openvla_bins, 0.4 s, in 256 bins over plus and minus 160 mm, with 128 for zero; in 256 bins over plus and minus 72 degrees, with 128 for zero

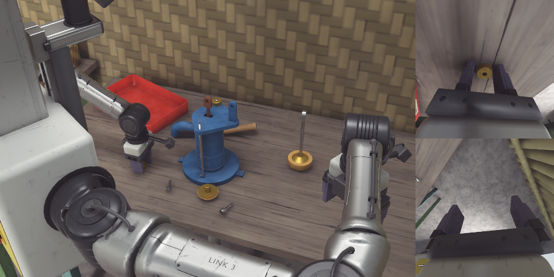R 272 131 993, 4 79 62, 60 47 -64, 94. L -206 79 1645, 4 79 62, -38 58 -72, 40. Base. Camera 1083, -4 -79 -62

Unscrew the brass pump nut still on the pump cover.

128 128 128 128 128 128 255 128 124 125 128 128 128 123 128 128 128
